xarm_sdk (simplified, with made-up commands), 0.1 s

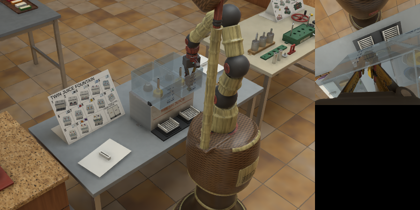R 375 -108 258, 0 1 -100, 32 95 1, 12. Base. Camera -985 1368 1616, 59 -53 -61, -66 -75 1
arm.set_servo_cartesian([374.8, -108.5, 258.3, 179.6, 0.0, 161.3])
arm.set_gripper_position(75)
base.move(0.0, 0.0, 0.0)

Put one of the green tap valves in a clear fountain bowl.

arm.set_servo_cartesian([374.8, -108.6, 253.4, 179.6, 0.0, 161.3])
arm.set_gripper_position(42)
